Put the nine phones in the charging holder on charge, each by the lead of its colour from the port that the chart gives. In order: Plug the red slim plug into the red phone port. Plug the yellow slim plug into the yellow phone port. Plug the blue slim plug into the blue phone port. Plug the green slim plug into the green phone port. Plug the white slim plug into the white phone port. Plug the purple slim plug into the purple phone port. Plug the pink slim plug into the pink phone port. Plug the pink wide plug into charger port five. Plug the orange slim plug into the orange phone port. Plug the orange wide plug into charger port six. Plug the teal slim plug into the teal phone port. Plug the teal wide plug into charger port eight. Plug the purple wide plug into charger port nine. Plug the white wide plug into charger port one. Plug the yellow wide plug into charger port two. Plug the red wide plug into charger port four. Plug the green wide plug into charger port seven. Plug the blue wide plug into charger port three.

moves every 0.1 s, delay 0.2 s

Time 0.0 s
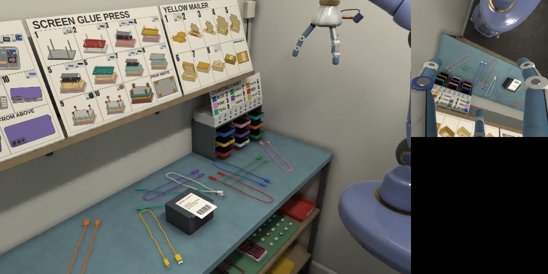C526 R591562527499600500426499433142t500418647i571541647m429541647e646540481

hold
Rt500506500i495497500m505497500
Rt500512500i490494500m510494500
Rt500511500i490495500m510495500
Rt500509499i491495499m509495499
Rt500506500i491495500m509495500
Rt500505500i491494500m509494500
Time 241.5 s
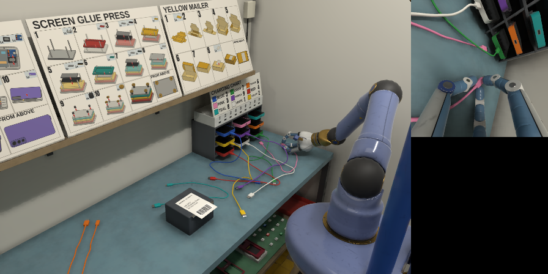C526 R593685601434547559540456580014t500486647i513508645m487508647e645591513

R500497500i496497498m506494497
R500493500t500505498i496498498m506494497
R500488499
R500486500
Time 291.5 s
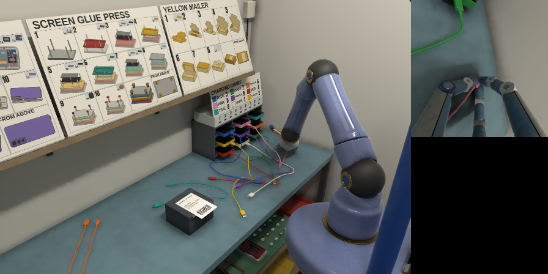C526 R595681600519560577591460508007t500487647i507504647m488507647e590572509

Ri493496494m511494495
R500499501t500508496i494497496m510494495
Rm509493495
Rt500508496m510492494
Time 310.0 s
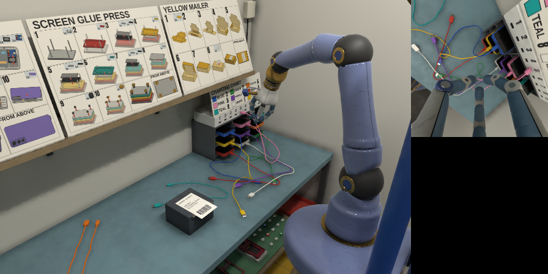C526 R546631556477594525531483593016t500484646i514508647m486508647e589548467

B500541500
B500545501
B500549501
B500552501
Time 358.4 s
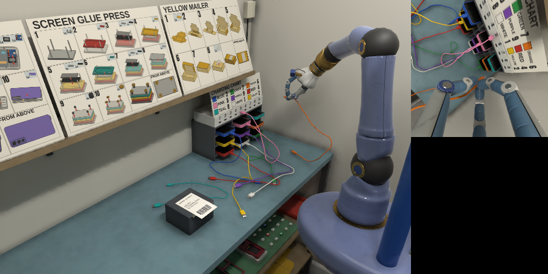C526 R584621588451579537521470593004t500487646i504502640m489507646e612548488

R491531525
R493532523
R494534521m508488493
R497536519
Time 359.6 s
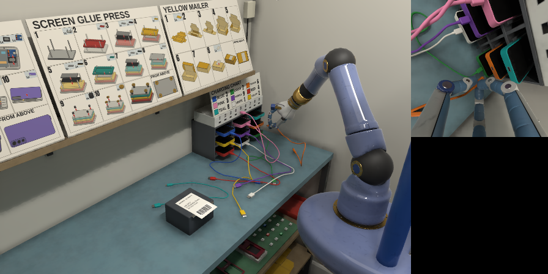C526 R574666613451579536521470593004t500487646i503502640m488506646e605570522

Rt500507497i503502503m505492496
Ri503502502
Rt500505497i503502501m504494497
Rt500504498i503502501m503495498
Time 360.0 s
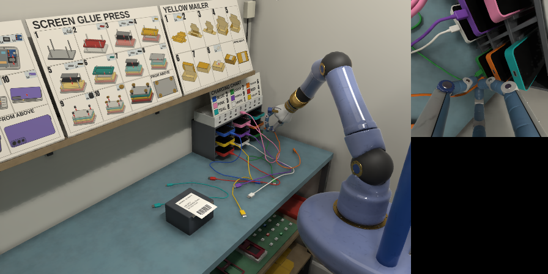C526 R573667614451579537521470593007t500487646i506503643m488506646e604571523

hold
hold
Rt500504498m504495497
hold
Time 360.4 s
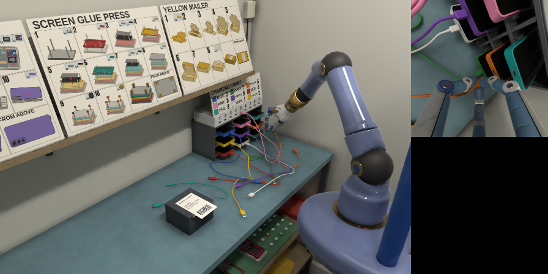C526 R573667614451579537521470593009t500487646i508505643m487507647e604571523

hold
hold
hold
R496498504502498499500
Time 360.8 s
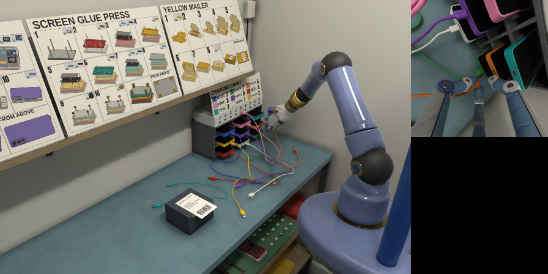C526 R573667614451579537521470593009t500487646i508505643m487507646e604571523

R493496507503496498500
R493497506502497498500
R495499504
hold
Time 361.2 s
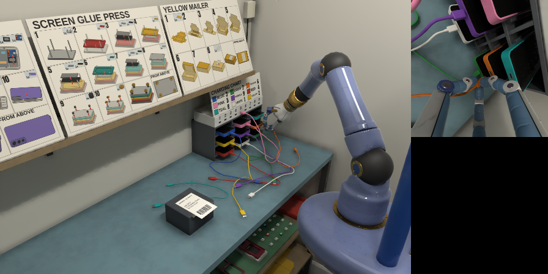C526 R571666616452579537517467593009t500487646i509505643m487507646e603572524

hold
hold
hold
Rt500503498m505496497
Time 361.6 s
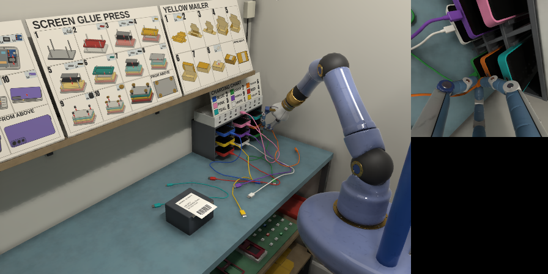C526 R570666616452579537517467593009t500487646i509505643m487507646e603572524

hold
hold
hold
hold
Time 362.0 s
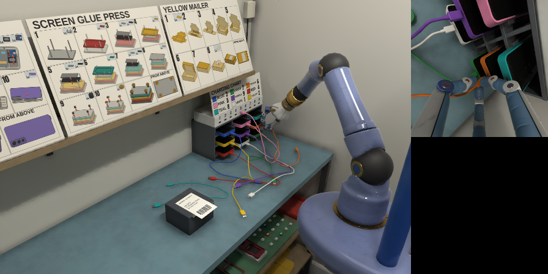C526 R570666616452579537517467593009t500486646i509505643m488507646e603572524

hold
R498499500
R497499501
R497500502
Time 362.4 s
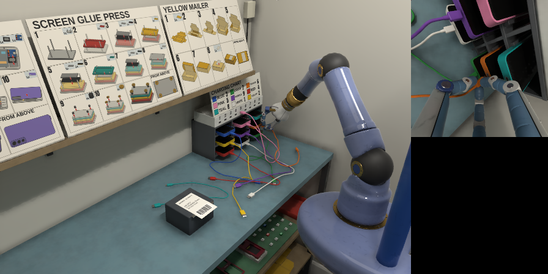C526 R570666616452579537517467593009t500486645i509505643m488507646e602572524

R497500502
R498500502
R498500502
R498501502
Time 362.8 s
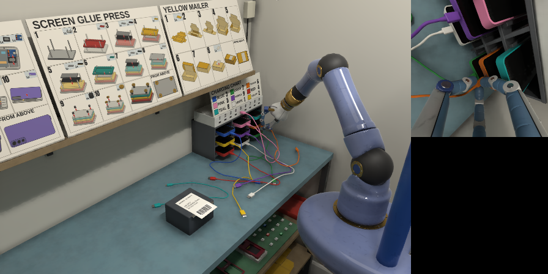C526 R569666617452579537517467593009t500486646i509505643m488507646e602573524

R498501502t500505498i499499499
R498500501502500504500t500507498i498498499m507495497
R498500501505500507500t500508497i497498498m508494496
R499500501504500505500t500509496i496498498m510494495
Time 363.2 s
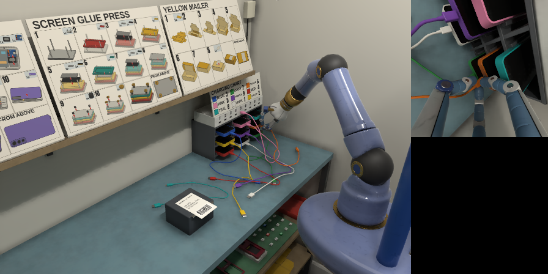C526 R569666618451579537517467593009t500486646i508504643m487506646e603573525

R498500501t500510495i495498497m512493493
Rt500510495i495497498m513492493
hold
Rm512491493
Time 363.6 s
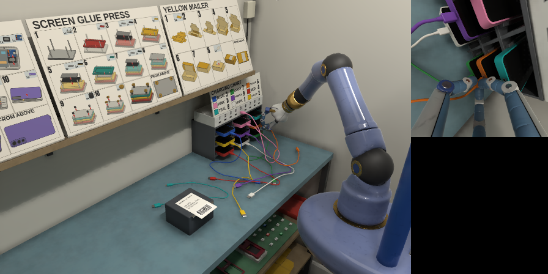C526 R569666618447574541519464591005t500487645i504502641m488507646e606572525

hold
hold
hold
hold
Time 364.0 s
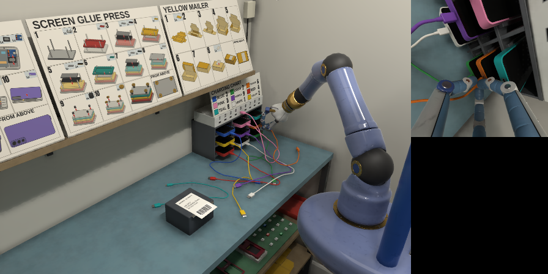C526 R569666618447574541519464591005t500487646i504502641m488506646e606572525

hold
R498502501505499508500t500512494i494497496m515490491
R498502500509499514500t500513493i494496495m516489490
R498501501508500511500
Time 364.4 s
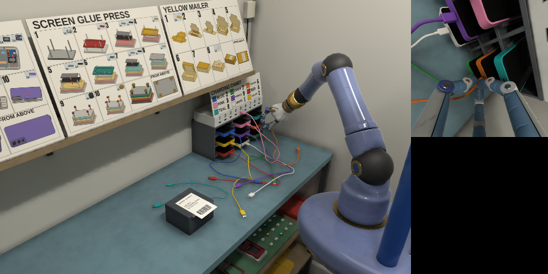C526 R569666618444571543521462590004t500487645i503502641m488506646e609573526

R496500502505500507500
R495500503503499504500i496497497
R495500504
R493500504
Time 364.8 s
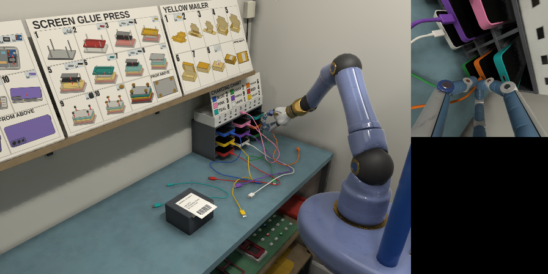C526 R569667618436560548525457587003t500487645i502501639m488506646e615574527

hold
R495500502i497498498
hold
hold
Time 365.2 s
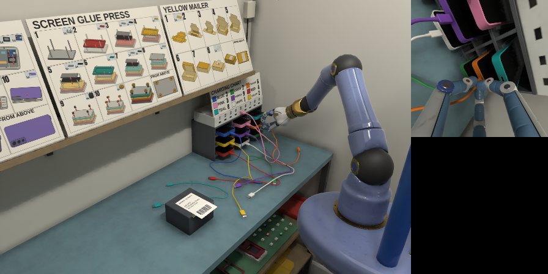C526 R568666619436560548525457587002t500487645i501501639m488506645e615574528

hold
Rm515488490
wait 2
R495501502
R494501502
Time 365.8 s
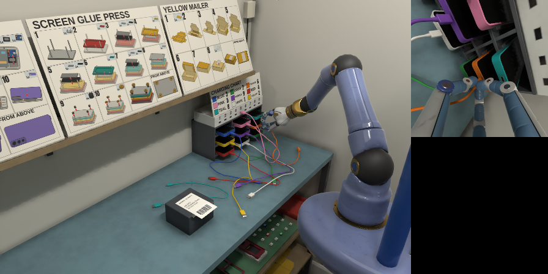C526 R568667619436560548525457587003t500487645i501501639m488506645e615574528

R494502502i498499499m515488490
R493502502
hold
hold
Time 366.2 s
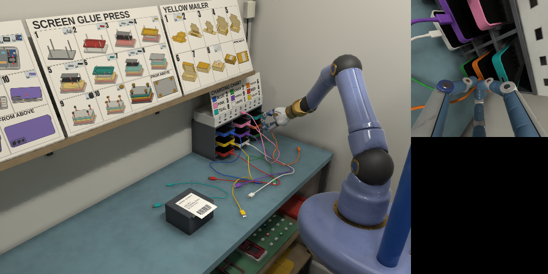C526 R568667619436560548525457587003t500487645i501500639m488505645e615574528

hold
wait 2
R498500500
R501500499t499510495i499499500m511491493
R501500499t500503498i499499499m504496498
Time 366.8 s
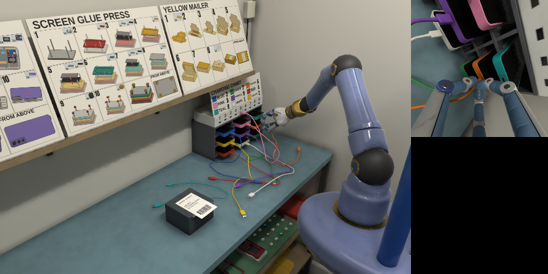C526 R568667618436560548525457587003t500487645i501501639m488505645e615574528

Rt500499500i500500499m499500500
Rt500499500i501500499m499500500
Rt500498500i502501500m498500500
Rt500498500i503502501
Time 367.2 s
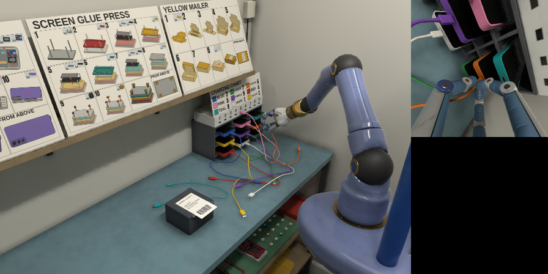C526 R568667618436560548525457587006t500485646i502501639m487507646e615574528

Rt500494500i507504503m495502500
Rt500494500i511506505m494504500
Rt500496501i512507506
Rt500498501i510506505
Rm499501501
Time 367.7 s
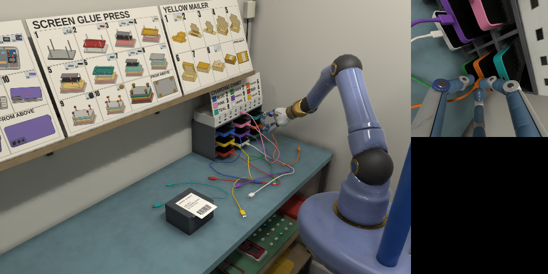C526 R568667618436560548525457587020t500479646i510506642m482510646e615574528

Ri506504502
Ri507505502
Ri508505503
Ri508506503
Ri508506503
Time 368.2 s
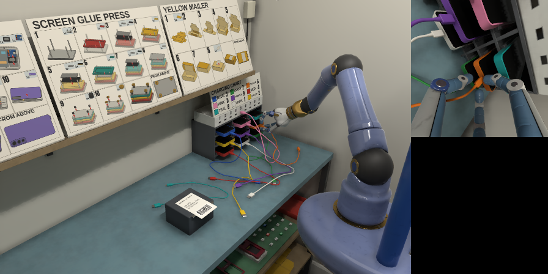C526 R569667618436559548525457587027t500478647i516509645m480511647e615574528

R501500499
R504499496i508506502
R508499492i507505502
R511499490i501501500
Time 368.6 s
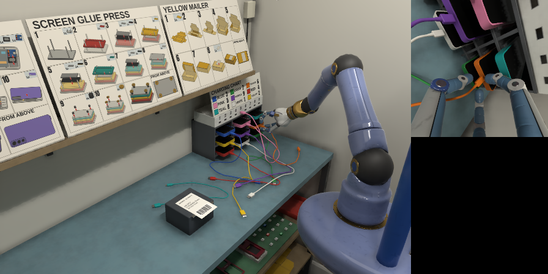C526 R569667617435559548525457587030t500478647i520512647m480511647e616573527

R509498491i497498499
R506499494i495497499
Ri496497499
hold
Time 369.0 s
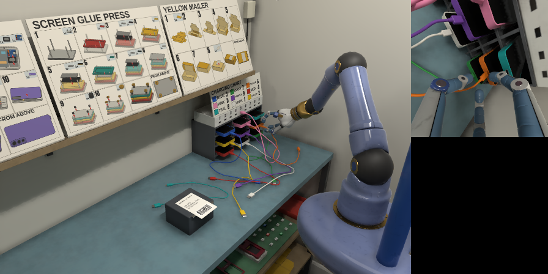C526 R573666614436559548525457587032t500478647i523514648m480511647e618571525

hold
hold
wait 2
R507493494t500502499i498499499m502499499
R514485488499500500500
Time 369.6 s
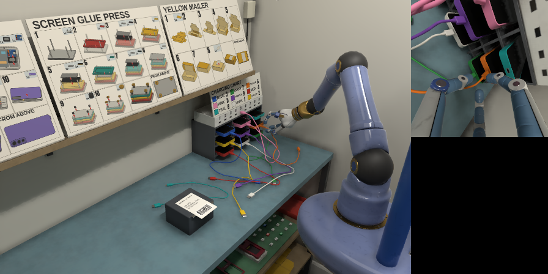C526 R574666613436560548525457587030t500478647i520511647m480511647e618571525

R521476481
R525472478498500501500
R524473478
R521477481499500501500
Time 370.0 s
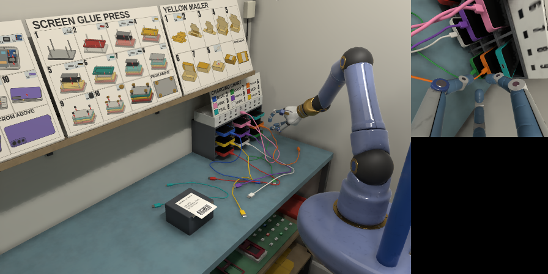C526 R582657606436560548526458587026t500479646i518510646m482510646e621563516

R516482486
R511487490499499501500
R505494495
hold
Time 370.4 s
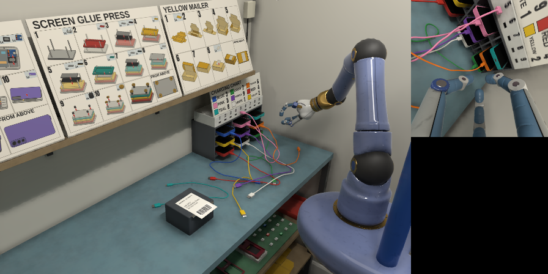C526 R589649600435559547526459587026t500479646i518510646m482510646e623557508

hold
hold
B500507500
B500518500
